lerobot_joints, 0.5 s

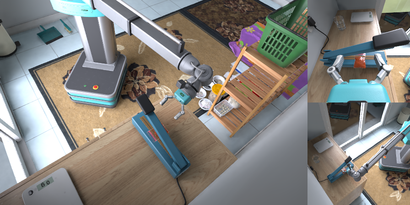R joints -51 278 282 -63 -93 -88, 834 692 204, 66 -60 -45, -67 -74 -1, 70. Torso joints 635. Camera 1229 663 834, -56 -4 -83, -14 99 5
{"j1.pos": -51.0, "j2.pos": 278.4, "j3.pos": 282.3, "j4.pos": -63.1, "j5.pos": -92.8, "j6.pos": -88.2, "grip.pos": 100, "t1.pos": 635.5}

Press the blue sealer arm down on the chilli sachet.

{"j1.pos": -51.0, "j2.pos": 278.5, "j3.pos": 282.5, "j4.pos": -62.7, "j5.pos": -92.8, "j6.pos": -88.1, "grip.pos": 100, "t1.pos": 693.4}
